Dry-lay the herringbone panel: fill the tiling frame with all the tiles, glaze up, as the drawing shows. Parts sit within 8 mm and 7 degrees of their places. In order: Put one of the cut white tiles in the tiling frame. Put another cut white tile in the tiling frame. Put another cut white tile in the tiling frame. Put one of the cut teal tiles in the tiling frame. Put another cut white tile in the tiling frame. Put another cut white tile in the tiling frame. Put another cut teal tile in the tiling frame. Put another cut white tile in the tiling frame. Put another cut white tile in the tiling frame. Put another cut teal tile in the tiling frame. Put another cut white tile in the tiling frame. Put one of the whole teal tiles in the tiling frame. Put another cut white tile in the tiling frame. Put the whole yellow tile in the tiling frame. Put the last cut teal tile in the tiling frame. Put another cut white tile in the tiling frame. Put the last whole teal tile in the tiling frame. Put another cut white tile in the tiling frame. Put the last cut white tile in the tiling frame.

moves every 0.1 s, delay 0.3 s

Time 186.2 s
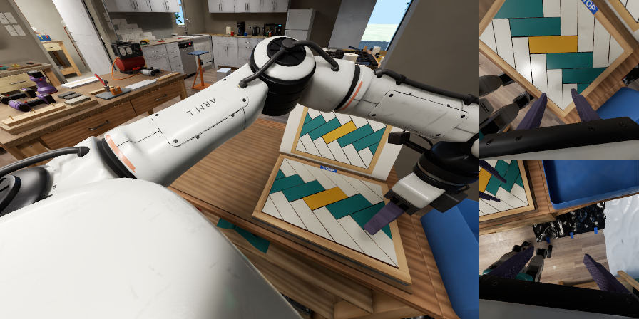C541 R600560225500600500570500429128e592489150 L583593300501600500588499547073e510513316 E546542

L458476508500487501500e462479512
L467485507499490502500
L478493505499493502500
L488499502500496501500
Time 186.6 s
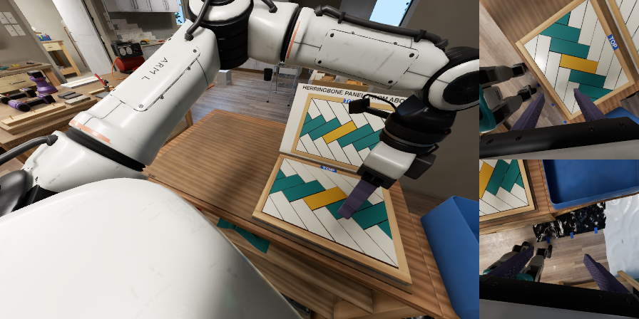C541 R600560225500600500570500429128e592489150 L562577304501600500574499567075e490500327 E546542

L495500501
hold
hold
hold
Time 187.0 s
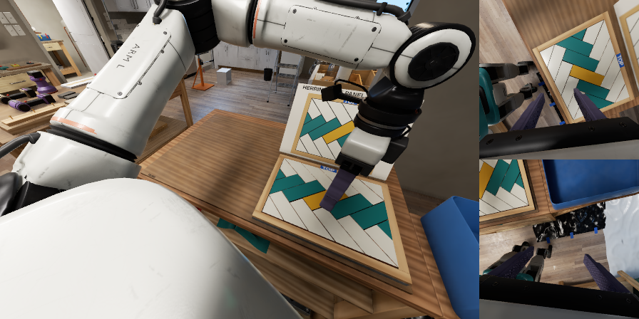C542 R600560225500600500570500429128e592489150 L551573305501600500566500575075e481496330 E546542

hold
hold
hold
hold
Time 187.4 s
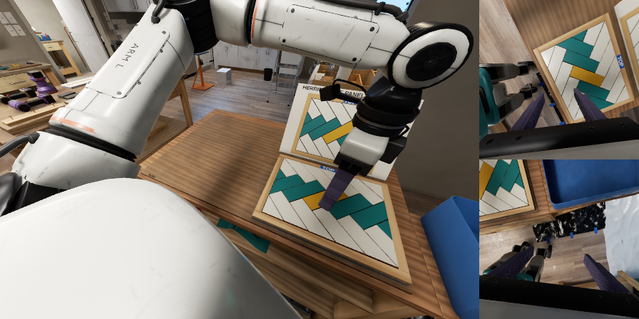C541 R600560225500600500570500429128e592489150 L551573306500600500566500575075e481496330 E546542

hold
hold
hold
hold
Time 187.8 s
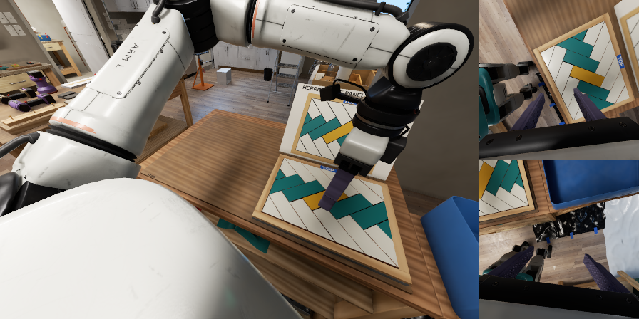C541 R600560225500600500570500429128e592489150 L551573306500600500566500575075e481496330 E546542

done
